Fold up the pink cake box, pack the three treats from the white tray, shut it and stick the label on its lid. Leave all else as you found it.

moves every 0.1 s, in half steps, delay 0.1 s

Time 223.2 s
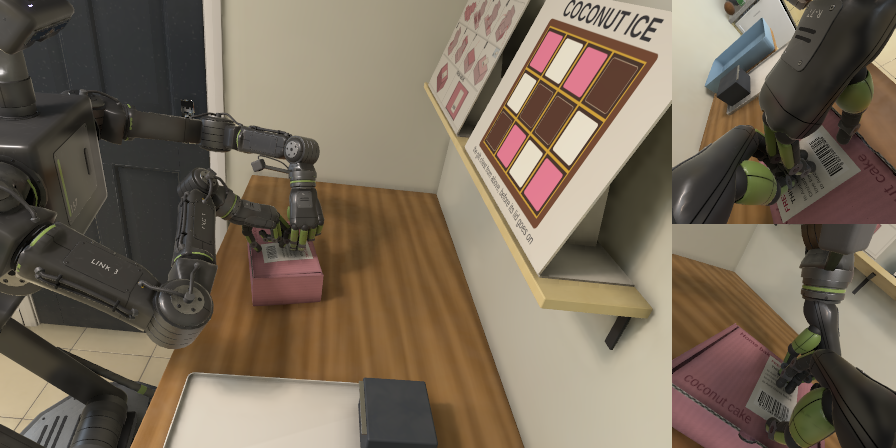C531 R479653470523597507594476526038t515520624i524573625m506574626r490540566l479539559e452633386 L494655475498600508479492597000t516456624i523449624m507451625r490458557l478458552e434615538

R504484501496500514500 L514500504i499505498m499506497
R500490500 L506516501
L500520498
L498518500
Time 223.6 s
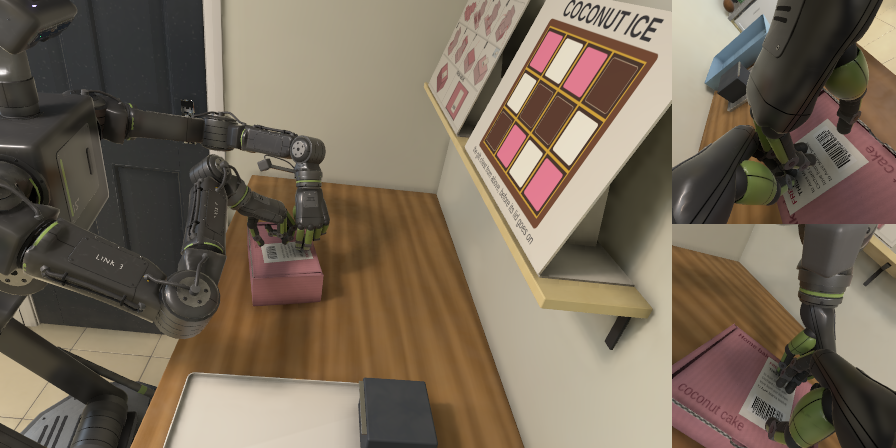C531 R480650470514599504595486526038t515520624i524573625m506574626r490540566l479539559e454630388 L497656476498600508479491597000t516456624i524449624m506451625r490457556l478458551e435614537

hold
hold
hold
R502500498499500504500 L498492504i499503499
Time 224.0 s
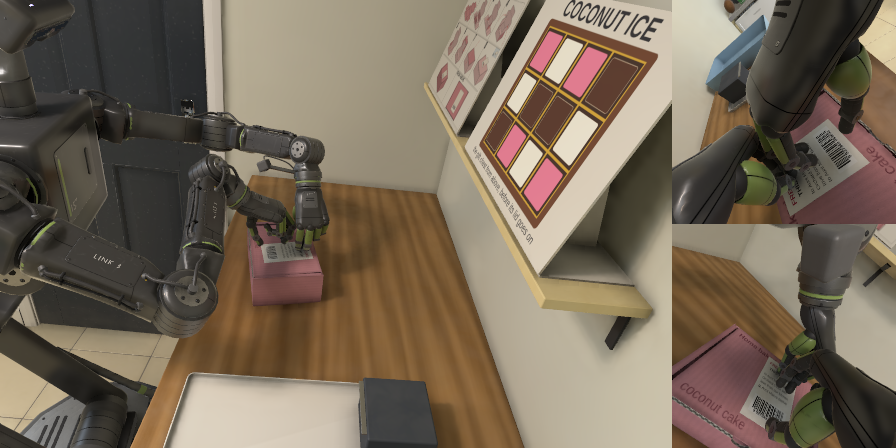C531 R480650470514599505595485526038t515520624i524573625m506574626r490540566l479539559e454630389 L497656476499600508479492597000t516456624i524449624m506451624r490457556l478458551e435614537

R506500501499500508500 L495466511t500496498i500496501m500497500r500501502l500501501
R508498501497500508500 L490448535t500514501i500484502m500485501r500501504l501501503
R506500501497500508500 L480446562t500525501i501480501m501475501r500503507l501502507
R508506499497500508500 L471448583t499526501i501485500m500479501r500502507l501501505
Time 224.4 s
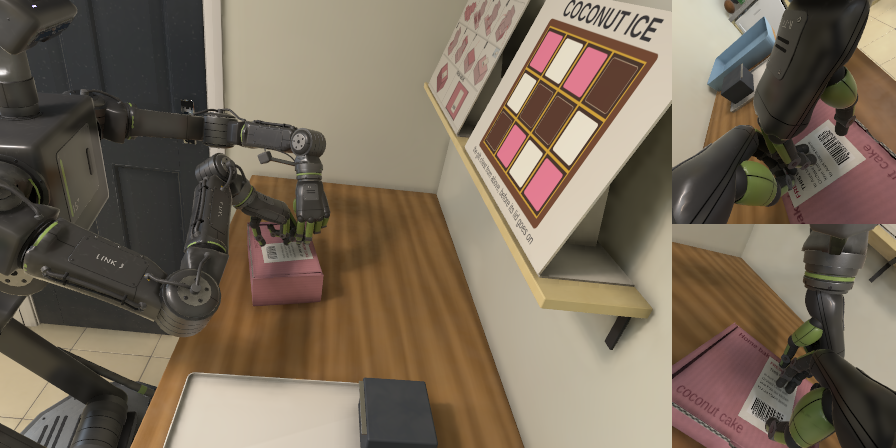C531 R482650471510599504596490527038t515520624i524573625m507574626r490540566l479539559e454630390 L497651479498600509479491597000t516457624i524441626m506446625r490458558l478459552e434612539

R515512492497504510500m498500500 L466446594496498498500i500490498m500486500r500501505e455476567
R520514488m498503500 L454456595491484495500l500500502
R504508499501502506500 L450468592485468492500i499498500r500500502
R500506500 L440476591481454490500
